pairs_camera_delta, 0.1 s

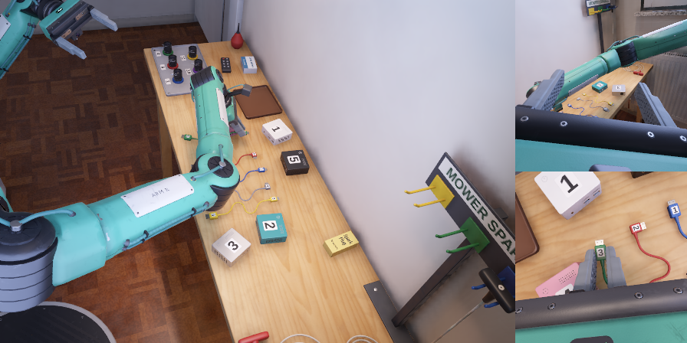R -50 -127 1317, 42 56 71, 9 76 -65, 13. L -373 -307 992, 82 53 -23, -57 74 -36, 93. Camera 967, 12 -65 -75

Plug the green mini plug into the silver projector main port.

R: position x=-5 y=-27 z=-35 rotation rx=+0.7 ry=-5.7 rz=-4.9 grip=-13 | L: position x=+0 y=+0 z=+0 rotation rx=+0.1 ry=+0.0 rz=+0.0
